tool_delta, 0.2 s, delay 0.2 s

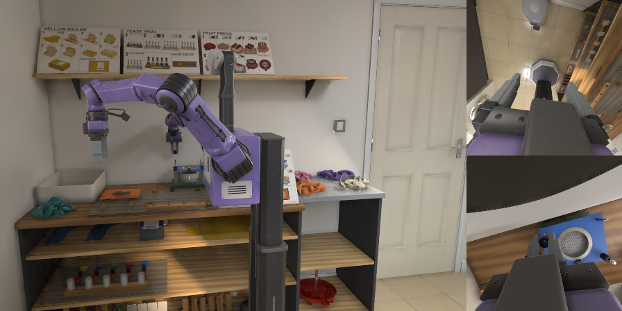R -366 356 2177, -2 94 33, 100 -1 8, 19. L -447 208 1160, 0 100 0, -18 0 98, 94. Base. Camera 1417, 0 17 98, 100 0 0

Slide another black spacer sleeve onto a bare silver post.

R500498507500501500481 L501498501 B500500500
